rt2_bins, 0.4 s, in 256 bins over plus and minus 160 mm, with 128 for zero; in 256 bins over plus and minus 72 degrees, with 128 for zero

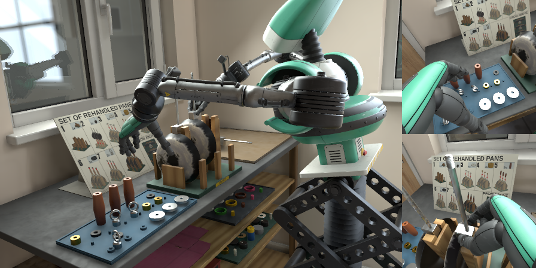R 471 102 248, 2 69 -72, 100 1 4, 8, tips 17 29 124, 16 60 126, 7 45 62, -10 43 56, -22 41 51. L 338 483 232, 0 -43 -91, -100 0 1, 96, tips 15 12 123, 21 -106 124, 4 -106 125, -13 -107 122, -28 -104 102. Base. Camera -275 1145 490, 55 -80 -25, -83 -56 -6

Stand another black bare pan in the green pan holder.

0 128 129 120 128 127 128 255 128 128 128 128 128 128 128 128 128 128 128 128 128 128 128 128 128 128 128 128 128 0 128 128 128 128 128 128 128 128 128 128 128 128 128 128 128 128 128 128
